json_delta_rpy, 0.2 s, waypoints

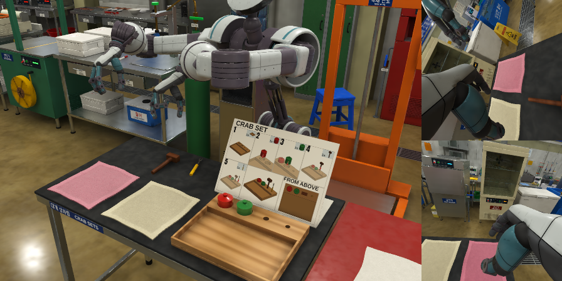R 670 -202 1197, 7 41 -91, 100 3 9, 58, tips 21 19 153, 30 97 155, 5 98 155. L 508 -57 1090, 21 37 -91, -90 44 -2, 53, tips 22 -8 153, 21 -108 154, 8 -54 93. Base. Camera 1249 1217 1695, -54 -71 -45, -80 61 -1

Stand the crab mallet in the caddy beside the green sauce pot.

{"right": {"position": {"x": -0.2, "y": -0.1, "z": 0.2}, "rotation": {"roll": 0.1, "pitch": 0.0, "yaw": 0.0}, "thumb": {"thumb_x": 0.0, "thumb_y": -0.2, "thumb_z": 0.3}, "index": {"index_x": 0.0, "index_y": 0.3, "index_z": 0.0}, "middle": {"middle_x": 0.0, "middle_y": 0.6, "middle_z": 0.0}}, "left": {"position": {"x": -25.4, "y": -27.0, "z": -41.1}, "rotation": {"roll": 1.0, "pitch": 0.2, "yaw": -7.4}, "thumb": {"thumb_x": -0.1, "thumb_y": -0.4, "thumb_z": 0.0}, "index": {"index_x": 0.0, "index_y": -0.2, "index_z": 0.0}, "middle": {"middle_x": -0.3, "middle_y": 0.0, "middle_z": 0.0}}, "base": {"forward": -0.1, "left": -0.1, "turn_left": 0.0}}
